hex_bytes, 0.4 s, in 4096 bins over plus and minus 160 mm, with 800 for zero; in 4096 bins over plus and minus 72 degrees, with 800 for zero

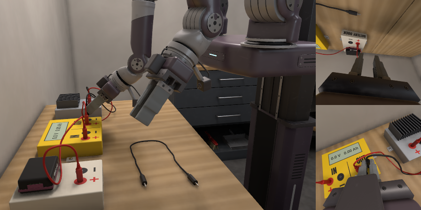R -222 278 841, -74 67 5, 6 -2 100, 11. L -32 177 490, -55 77 -33, 35 -16 -93, 31. Base. Camera 1215, 0 30 95, 100 0 0

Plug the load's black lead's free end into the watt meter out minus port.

7AB7F8848800800800FFF800800800800800800AC3800800800
